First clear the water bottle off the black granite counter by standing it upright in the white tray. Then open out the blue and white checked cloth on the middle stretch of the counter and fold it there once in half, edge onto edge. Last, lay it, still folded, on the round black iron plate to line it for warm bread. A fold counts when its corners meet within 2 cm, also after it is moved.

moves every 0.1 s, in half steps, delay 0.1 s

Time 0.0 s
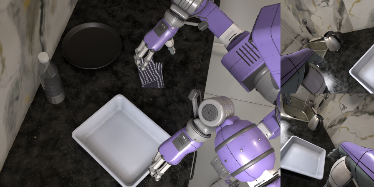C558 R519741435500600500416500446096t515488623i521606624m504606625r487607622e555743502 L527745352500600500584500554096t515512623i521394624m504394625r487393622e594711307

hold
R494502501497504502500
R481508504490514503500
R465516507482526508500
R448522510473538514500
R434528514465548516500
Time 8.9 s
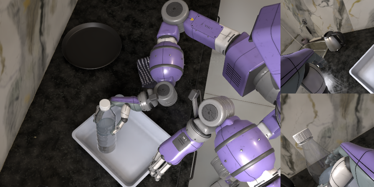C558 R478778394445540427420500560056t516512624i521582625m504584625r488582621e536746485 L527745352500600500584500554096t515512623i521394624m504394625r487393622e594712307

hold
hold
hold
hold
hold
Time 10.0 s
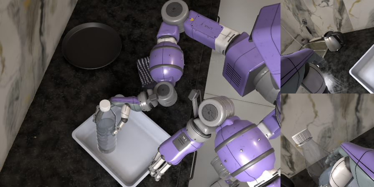C558 R478778394445540427420500560061t516508624i521584625m504586625r488584621e536746485 L527745352500600500584500554096t515512623i521394624m504394625r487393622e594712307

Rt500496500i500505500m500505500r500505500
Rt499490500i500511500m500511500r500510500
Rt499484499i500514500m500514500r500512500
Rt499486499i500509500m500509500r500510500
Rt500495500m500502500
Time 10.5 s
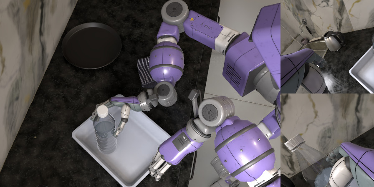C558 R478778394445540427420500560090t515494624i521598625m504599626r487596622e536746485 L527745352500600500584500554096t515512623i521394624m504394625r487393622e594712307

Rt500502501
Rt500504501
hold
hold
R512498516
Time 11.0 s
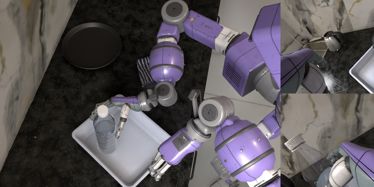C558 R478778394445540427420500560091t515494625i521599625m504599626r487600622e536746485 L527745352500600500584500554096t515512623i521394624m504394625r487393622e594712307

R527496533
R536486546
R537478550
R533480543
R523486531
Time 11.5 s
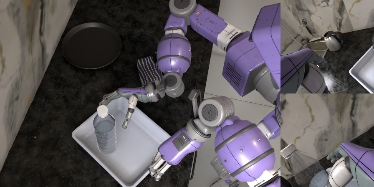C558 R486775405445540427420500561090t515494625i521599625m504599626r487600622e547743497 L527745352500600500584500554096t515512623i521394624m504394625r487393622e594712307

R511492514
hold
hold
hold
R511500526512490500500t500505500i500495500m500495500r500494500
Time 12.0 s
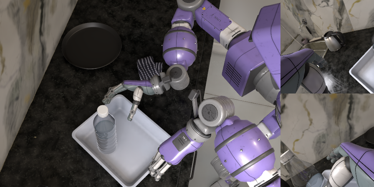C558 R488773408445540427420500560090t515494625i521599625m504599626r487600622e549743498 L527745352500600500584500554096t515512623i521394624m504394625r487393622e594712307

R522502557524476502500t500510500i500489500m500490500r500489500e596500560 Le500500500
R536502584534464503500t500511500i500489500m500489500r500488500e646510574
R541504592538456505500t500510500i500489500m500489500r500488500e662514558
R536504584535460507500t500510500i500489500m500488500r500488500e635498536 Le500500500
R526506568529468506500t500510500i500489500m500488500r500488500e594478517
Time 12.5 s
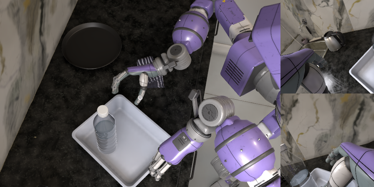C558 R495775424462557427408487537066t515506625i521587626m504587626r488586622e577744512 L527745352500600500584500554096t515512623i521394624m504394625r487393622e594712307

R521508555525472504500t500509500i500488500m500488500r500488500e560454507
R518508554525472504500t500509500i500489500m500489500r500495500e548452502
R516510551523476503500t500510500i500494500m500494500r500495500e537470499
R514512543520480502500t500501499m500498499r500497500e531490501
R511516542521480504500t500506499i500495499m500497499e526496501
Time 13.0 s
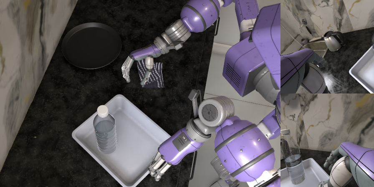C558 R502777440478572434403477508035t515520625i521570626m504570626r488572622e595736514 L527745352500600500584500554096t515512623i521394624m504394625r487393622e594712307

R512516540520478502500t500504500i500499500m500499500e522506501
R512516540520478502500t500504500i500498500m500499500e522528501
R515522556528470504500t500499500i500501500e522572498
R522534580538458505500t500501500i500501500e522598494
R527544593546448507500t500501500e512576493
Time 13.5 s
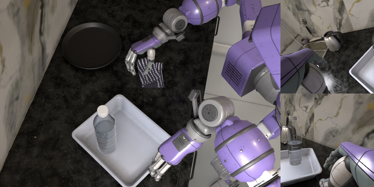C558 R505783454488584447405475482028t515525624i521567625m504568625r488569622e602743514 L527745352500600500584500554096t515512623i521394624m504394625r487393622e594712307

R529548597549446508500t500501500e500534496
R529548597550448505500e493506500
R527544593547452505500e494496501
R521538578540460504500e492490502
R515526554528472504500
